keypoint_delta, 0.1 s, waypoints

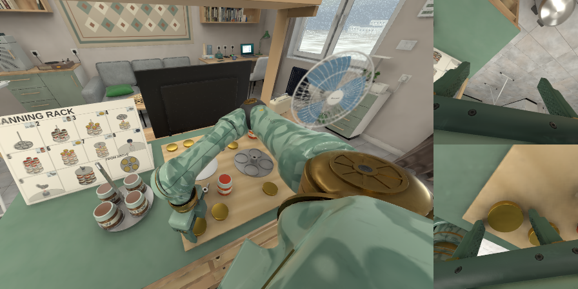R -57 463 192, 17 98 -4, 23 0 97, 72. L -459 180 -124, -33 90 27, -61 1 -79, 110. Base. Head -52 39. Camera 489, 0 63 78, 100 0 0

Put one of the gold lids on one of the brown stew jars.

R499502499501501502501500502 L501500500498498500498500500 B500500500 E502500
